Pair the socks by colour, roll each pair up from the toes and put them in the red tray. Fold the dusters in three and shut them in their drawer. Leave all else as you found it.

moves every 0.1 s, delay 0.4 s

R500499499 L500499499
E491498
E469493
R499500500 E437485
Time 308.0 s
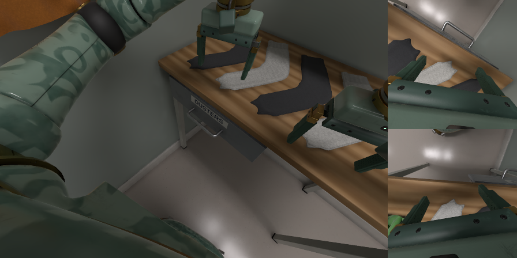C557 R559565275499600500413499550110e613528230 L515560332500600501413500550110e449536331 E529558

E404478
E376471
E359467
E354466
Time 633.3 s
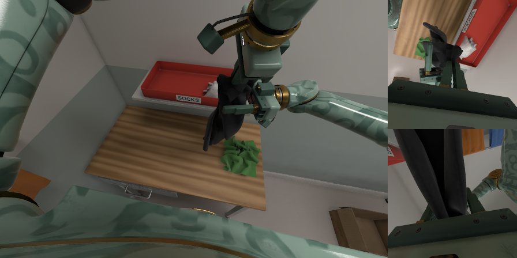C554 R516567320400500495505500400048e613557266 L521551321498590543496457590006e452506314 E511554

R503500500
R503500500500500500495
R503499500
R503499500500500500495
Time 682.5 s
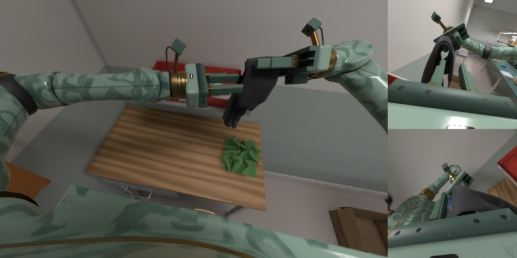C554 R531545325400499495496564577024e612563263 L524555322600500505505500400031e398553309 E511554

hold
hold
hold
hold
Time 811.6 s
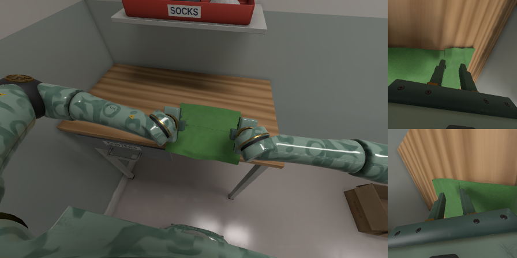C554 R541613326515572568485569429036e601565268 L481613339514572568515431570037e404553309 E511554

R494497477 L493496476498500501500
R495498477498500500510 L493499476498500500510
R494501474498500500500 L493502476498500500500
R493504473498500500510 L492505475498500501510
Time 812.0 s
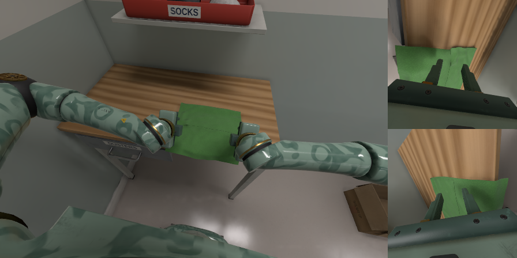C554 R539611318514573566484568428049e601566268 L479610331514573567516432571050e402553308 E511554

R493509475498500500500 L492508475498500501500
R494512478498500500507 L493512478498500501507
R496515486 L495515486
R499517494499500500505 L498517495499500500505e501507498
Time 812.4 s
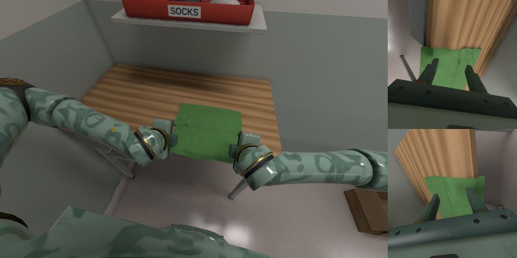C554 R536611307513575565484566427069e600570267 L475611320514575564516434573070e400555306 E511554

R500520500 L500519500e502506499
R500520502 L501520502500500500500e503507499
R500517502 L500517502
R501512501 L500512501
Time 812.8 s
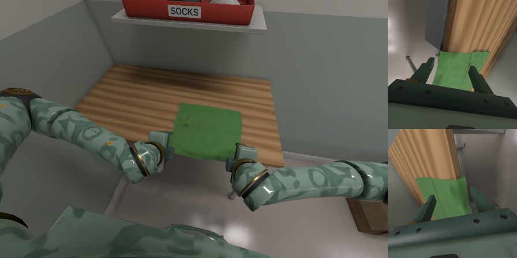C554 R534617301513576563484564425081e598574265 L473617314514577563517436575082e400560305 E511554

R501506500 L500507500
R500502500500500500503 L500502500500500500503
hold
hold
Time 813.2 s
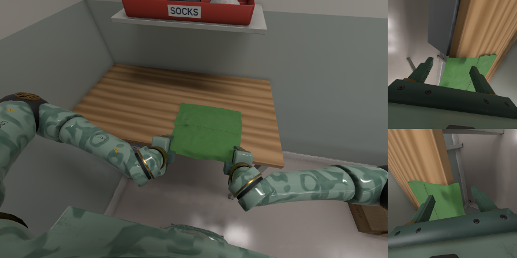C554 R534624302514577563484564425081e598576264 L473624315513577563516436575082e401562304 E511554

R500499500
hold
hold
hold
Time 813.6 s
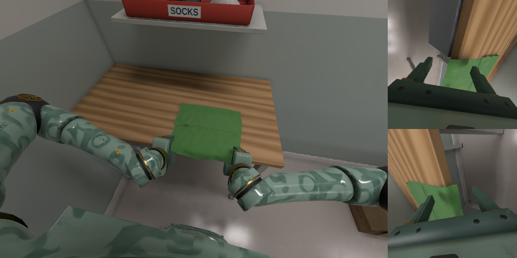C554 R534625302514577563484564425084e598576264 L473625315513577563516436575085e401563304 E511554

R501500500500500500497 L500499501500500500497
R503501502 L500499502
R504502503 L500498504
R503502503500500501500 L500498504
R503502503 L500498504
R503502504e502495502 L501499504500500499500
R502501505 L501500505
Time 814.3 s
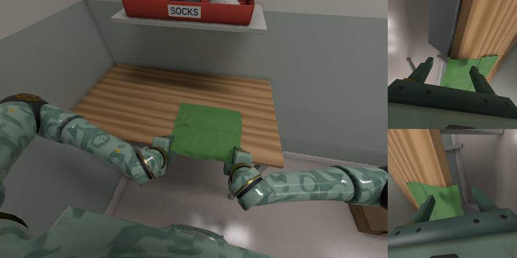C554 R535625303514577563484564425081e599576264 L473625316513577563517436575082e401562304 E511554

R501500505 L501500505
R501500505 L501500505
R501500505 L502500505
R502500506 L502500506
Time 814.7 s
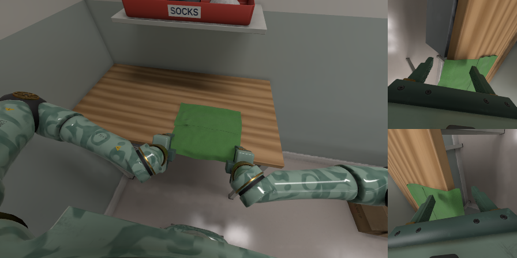C554 R537626304513577563484564425081e600574264 L474624318514577563516436575082e400561304 E511554

R501500506 L501500506
R501500505500501500496 L501499505500500500496
R501497503 L500497504
R501495502 L500495502
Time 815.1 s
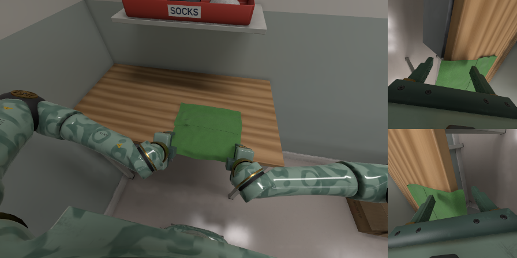C554 R537626307513577563484564425081e600573264 L474625320514577563516436575082e401561305 E511554

R500494500500500500496 L500495500500500500496
R500494499 L500495499
R500494499501500500496 L500496498500500500496
R500494498 L500496498
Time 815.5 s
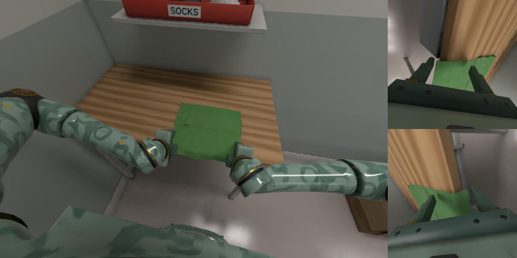C554 R538626309514577563483564425077e600572265 L475624322514577563516436575078e400559305 E511554

R500494498500500500496 L500496497500500500496
R499494497 L499496497
R499495497500500500496 L499497497501500500496
R499495497 L499497497
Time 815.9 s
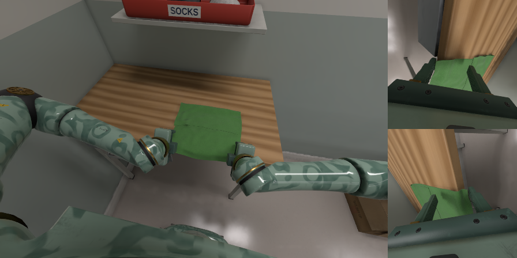C554 R538624309513576563483564425069e600572265 L475622322514577563516436575070e400559305 E511554

R500495497500500500496 L500497497500500500496
R499494496 L500496497
R499495496500500500496 L499496496500500500496
R499497498 L499497497
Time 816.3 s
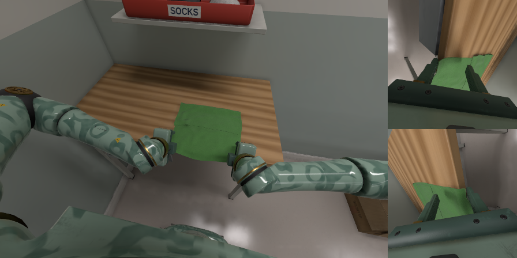C554 R537621308513577563483564425061e600572265 L474621321514576563516435575062e400559305 E511554

R500499499500500500496 L500499499500500500496
Le502497502
R500499500500500500496 L500499500500500500496
R500499500
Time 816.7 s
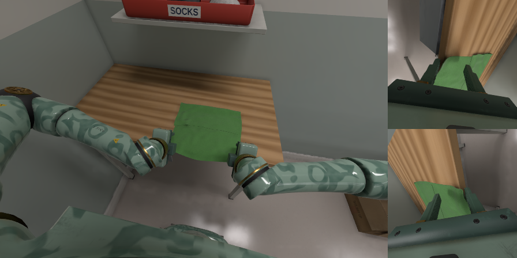C554 R537619306513577563483564425053e601571265 L474620320514576563516435575054e399559305 E511554

R500500500500500499496 L500500499500500500496
R500500499
R500500498500500500496 L499499498500500501496
R499500496500499500500 L498499497
